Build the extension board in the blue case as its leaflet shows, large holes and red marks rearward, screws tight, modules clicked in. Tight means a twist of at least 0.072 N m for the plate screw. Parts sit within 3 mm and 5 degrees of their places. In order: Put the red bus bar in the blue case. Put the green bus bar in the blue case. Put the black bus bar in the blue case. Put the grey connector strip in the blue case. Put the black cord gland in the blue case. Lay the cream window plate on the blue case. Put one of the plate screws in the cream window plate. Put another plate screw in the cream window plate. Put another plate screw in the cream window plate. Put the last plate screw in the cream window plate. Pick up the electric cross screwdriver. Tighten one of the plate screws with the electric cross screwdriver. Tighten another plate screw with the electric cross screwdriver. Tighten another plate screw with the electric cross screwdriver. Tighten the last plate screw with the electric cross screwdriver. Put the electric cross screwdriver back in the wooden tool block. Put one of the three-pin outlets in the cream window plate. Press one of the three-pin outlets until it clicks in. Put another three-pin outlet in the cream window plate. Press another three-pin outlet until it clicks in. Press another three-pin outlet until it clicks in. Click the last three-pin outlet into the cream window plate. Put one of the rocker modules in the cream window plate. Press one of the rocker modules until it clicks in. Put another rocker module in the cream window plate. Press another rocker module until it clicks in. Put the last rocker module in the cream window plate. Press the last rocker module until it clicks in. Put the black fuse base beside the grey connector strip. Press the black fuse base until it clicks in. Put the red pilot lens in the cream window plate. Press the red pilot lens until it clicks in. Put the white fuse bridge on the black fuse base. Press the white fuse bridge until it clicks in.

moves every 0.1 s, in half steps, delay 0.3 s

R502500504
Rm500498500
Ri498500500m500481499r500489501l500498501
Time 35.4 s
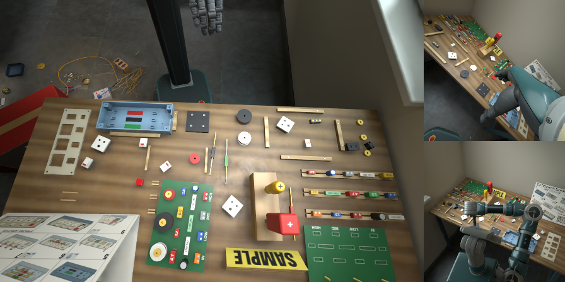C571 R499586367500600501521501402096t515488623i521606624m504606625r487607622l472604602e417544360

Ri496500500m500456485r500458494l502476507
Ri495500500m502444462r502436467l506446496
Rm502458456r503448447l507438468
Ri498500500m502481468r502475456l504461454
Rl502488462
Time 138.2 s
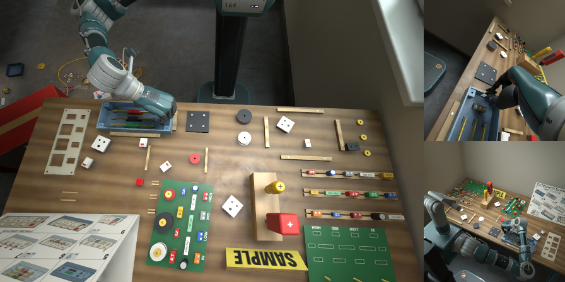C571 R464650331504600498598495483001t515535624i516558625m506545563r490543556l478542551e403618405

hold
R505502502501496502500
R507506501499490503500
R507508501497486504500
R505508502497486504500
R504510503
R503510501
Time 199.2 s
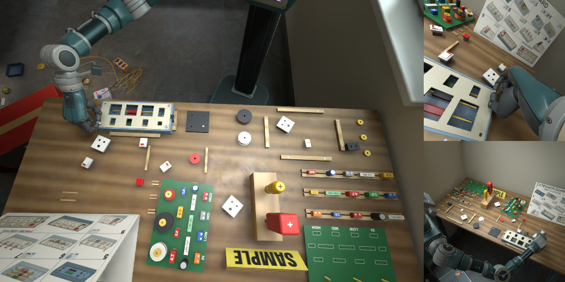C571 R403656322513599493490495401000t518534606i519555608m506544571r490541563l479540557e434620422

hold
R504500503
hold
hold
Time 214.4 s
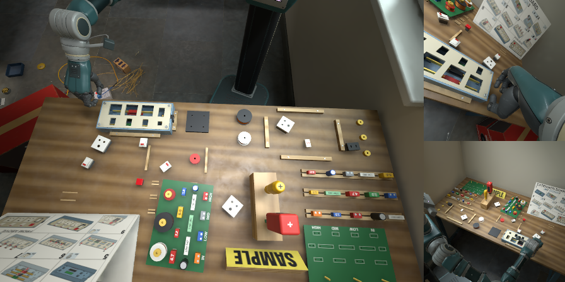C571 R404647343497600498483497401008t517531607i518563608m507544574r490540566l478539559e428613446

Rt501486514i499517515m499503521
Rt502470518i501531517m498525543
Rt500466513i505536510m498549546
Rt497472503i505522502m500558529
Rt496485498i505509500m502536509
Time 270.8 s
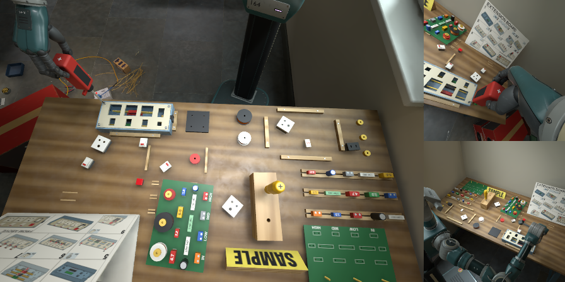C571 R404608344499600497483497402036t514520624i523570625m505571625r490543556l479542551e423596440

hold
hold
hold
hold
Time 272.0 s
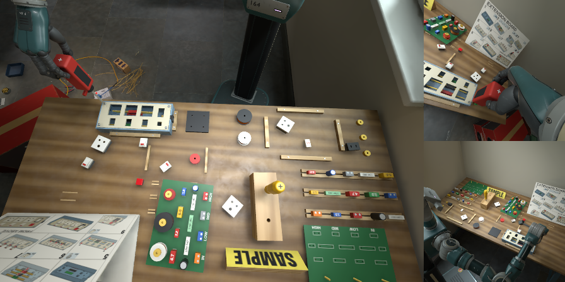C571 R404608343499600497483497402036t514520624i523570625m505571625r490543556l479542551e423596440

R503512501
hold
hold
hold
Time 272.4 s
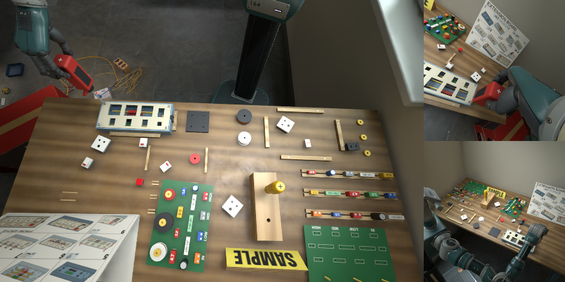C571 R404608343499600497483497402036t514520624i523570625m505571625r490543556l479542551e423596440

Rt507542484m500478491
hold
Rt517543484i498481494
hold
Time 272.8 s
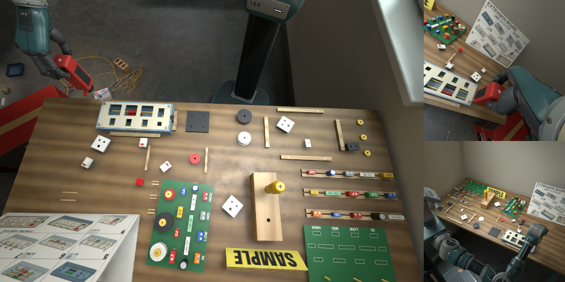C571 R404608343499600497483497401035t505520623i523568625m506572625r490543556l479542551e423596440

R498510501t525543484i497485495m498476490
Rt527544483
hold
Rt529545483
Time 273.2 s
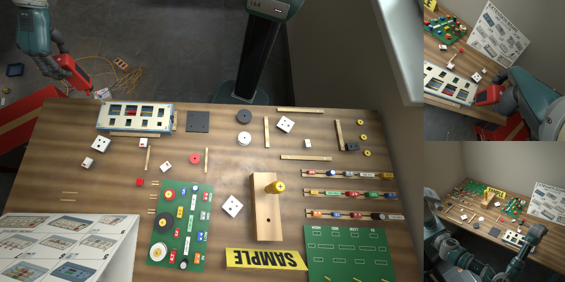C571 R404608343499600497485497401033t500520623i524564624m508572625r490543556l479542551e423596440

R501512502
hold
hold
hold
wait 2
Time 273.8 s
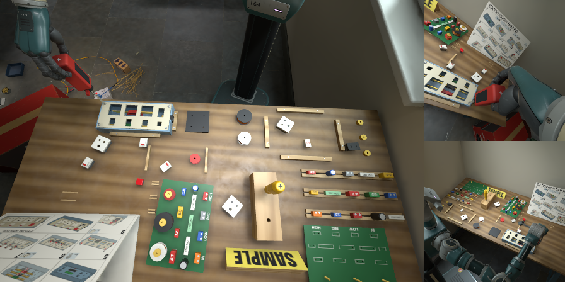C571 R404608343499600497485497401033t501520623i523565624m508572625r490543556l479542551e423596440

Rt528545482i497484494m497475489
hold
hold
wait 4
R501506502502490499500t529539487i498488496m497480492l500500499
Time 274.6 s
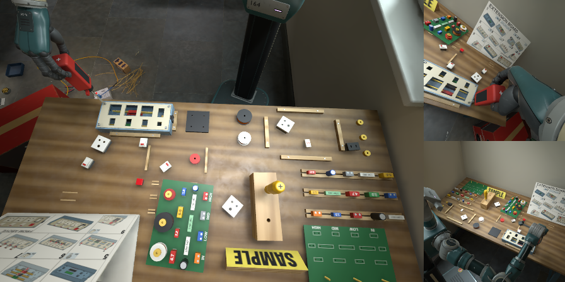C571 R404609343499600497485497401034t501520623i523565624m508571625r490543556l479542551e423596440

R501500502502472499500t526531492i498492498m497484495
R500500500503464501500t523527494i499494499m498486496
R504498498503462501500t519523496i499495499m499488497
R504498498502464499500t515521496m499490497
R505498497500466500500t512519496i499494498m499491497
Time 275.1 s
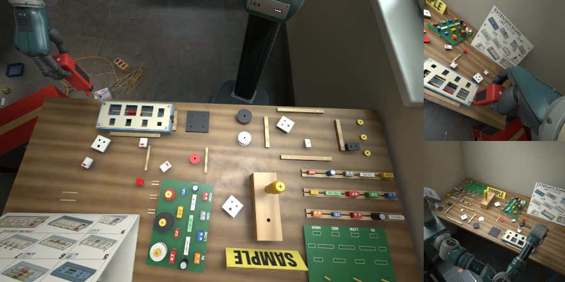C571 R403608343500600497504497400036t508518624i523568625m506571625r490543556l478542550e423597437

R504496500500474500500t508517497m500492498
R505494502500484500500t506516497m500493498
R505492502t504515497
R504490503t502515498m500494498
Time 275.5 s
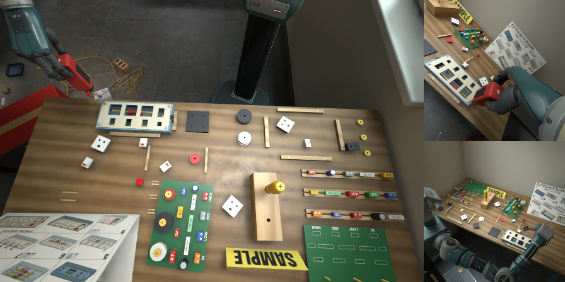C571 R403608343501600498529498404037t518519625i523571625m505571625r490543556l478542550e423598431

R504488503500504500500t501514498i500493499
R503488501498506501500
R503490501498506501500
Rt501514498m500494498
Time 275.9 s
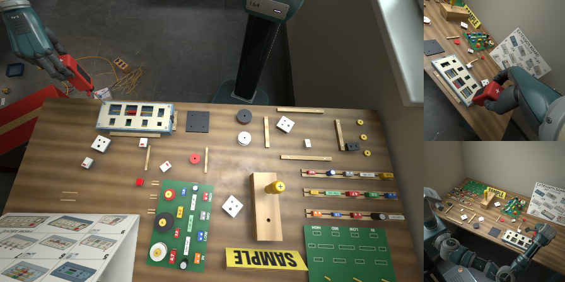C571 R404608343501600498532498405037t519518625i523571625m506570625r490543556l478542550e423598430

Rt501513498
hold
R503492501t501518496i499491498m500492497l500500501
R503480496500504500500t501530492i498485496m499487495r500499501l500499502
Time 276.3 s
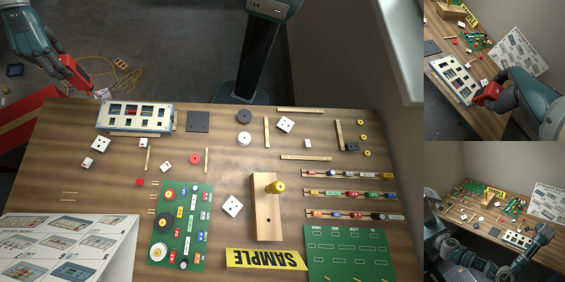C571 R404607343501600498529498404038t518518625i524571626m506571626r490543556l478542550e423597431

R503470485500512500500t502543484i498478493m499480492
R502472461498528501500t503544483m499479491l501500500
R502480438498542501500i498478493r499500499
R501486423498550501500m500478490e506492454
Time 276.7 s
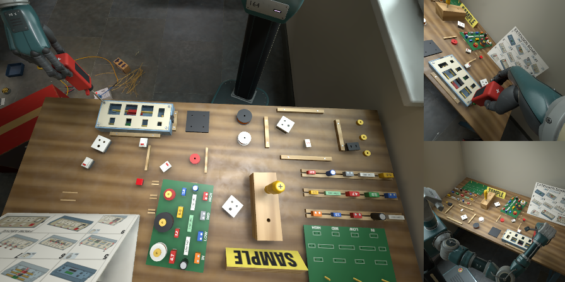C571 R403605342501600498527498404036t517519625i523571626m506571626r490543557l478541552e423597429

R502490420496550502500t511542484m499476489
R502502438494538501500t515541484m498473487r500501499
R503514462492524502500t519540485i496478492m497471486
R502512481t524540485
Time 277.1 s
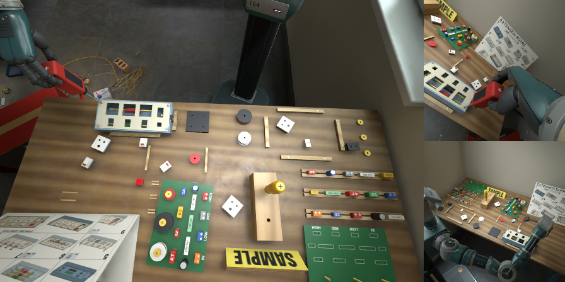C571 R402602328499600500493500400034t505523623i525570626m508575628r490542556l478542551e424594419

Rt529541485i496481493m498471485
Rt533541485i497483494m498470485
hold
hold
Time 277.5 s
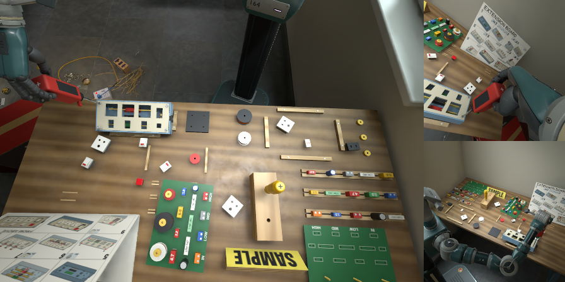C571 R402603323498600500484500401032t495523621i524565625m507574628r490543556l478542551e425595415

hold
Rt534542485m497470484
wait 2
R505504497i496483493m495470483
hold
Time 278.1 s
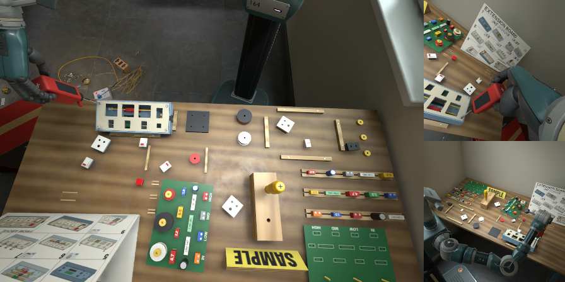C571 R402603323498600500485499401031t495523621i524565625m510574628r490543556l478542551e425595415

hold
R505500504490504498500
R506498512
R505496518488502499500
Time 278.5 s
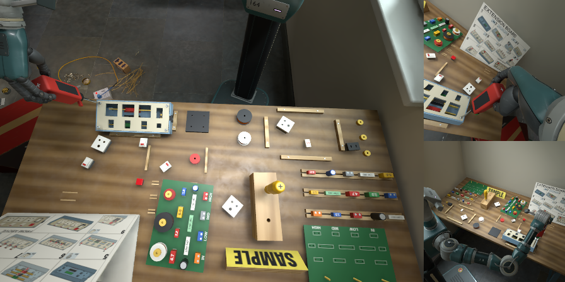C571 R402603323498600500484499401031t496523621i524565625m513572627r490543556l478542551e425595416

R506496520488502499500
R506498520487502500500
R506498520
R506498521488504499500
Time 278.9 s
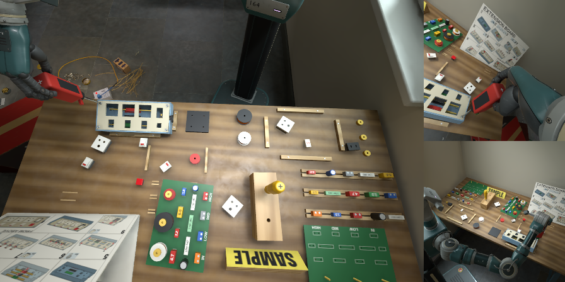C571 R402604326498600497484497401031t496523621i524565625m513572626r490543556l478542551e424596420

R506498520487504497500
R506500521
R506500520491502500500
R505498511491502500500
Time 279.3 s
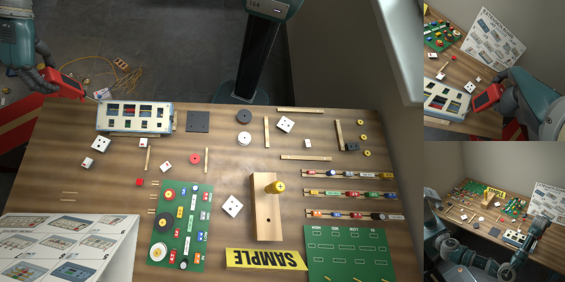C571 R403604331498600492484492402031t496522621i523565625m513572626r490543556l478542551e423597428

R505496504
hold
hold
hold
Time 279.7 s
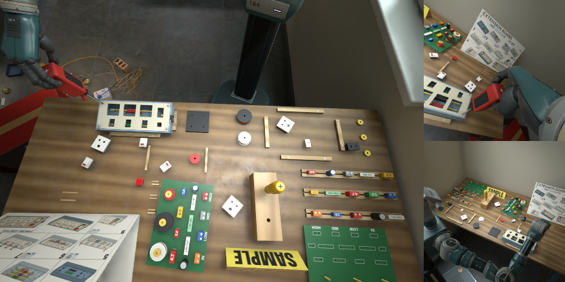C571 R403605333498599490484489402031t497522622i523565625m513571626r490543556l478542551e423597432

hold
hold
R505496504493504499500
R504498512
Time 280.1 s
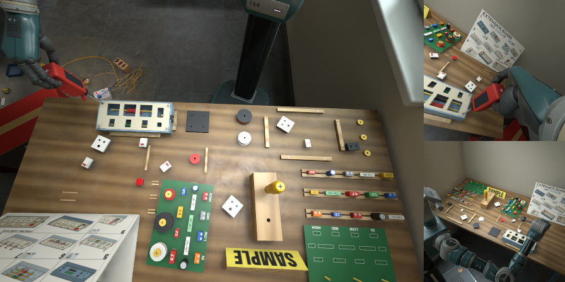C571 R403605333498599490484490402032t498522622i523565625m513571626r490543556l478542551e423597432

R504498516491504500500
R504500516491502500500t522546481m493475488
R502500517t509546481i498480493m495481492
R504502516496500500500t501545483m497485494
